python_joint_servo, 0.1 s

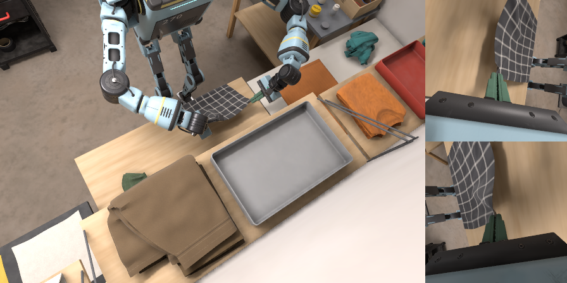R joints 108 32 -95 77 110 -75 -49, 546 -141 869, -20 34 -92, 98 1 -21, 2. L joints 103 36 -89 79 113 -70 -50, 544 131 872, -17 -51 -84, -98 -1 21, 1. Torso joints 422. Base. Camera 926 -465 1988, -25 27 -93, 52 85 10
right.servo_j([1.886, 0.564, -1.662, 1.341, 1.912, -1.313, -0.850])
right.gripper.move(0.002)
left.servo_j([1.790, 0.633, -1.549, 1.384, 1.964, -1.222, -0.877])
left.gripper.move(0.001)
torso.move(0.422)
base.move(0.000, 0.000, 0.000)

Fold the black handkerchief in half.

right.servo_j([1.867, 0.459, -1.648, 1.112, 1.921, -1.352, -0.966])
right.gripper.move(0.000)
left.servo_j([1.797, 0.532, -1.560, 1.164, 2.001, -1.258, -0.995])
torso.move(0.421)
